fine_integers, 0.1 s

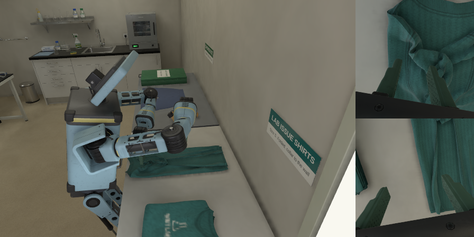R 462 -106 303, -8 0 -100, 20 98 -2, 81. L 221 20 96, -5 -3 -100, 41 91 -5, 40. Base. Camera 122 -1123 1042, 25 83 -50, 95 -30 -3
46225,-10557,30335,-3139,-30477,185,8115,22077,1985,9577,-6539,-30242,573,3957,0,0,0

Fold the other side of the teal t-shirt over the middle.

46221,-10557,30349,-3140,-30478,185,8115,22561,2088,9177,-4140,-30660,446,3657,5,3,0
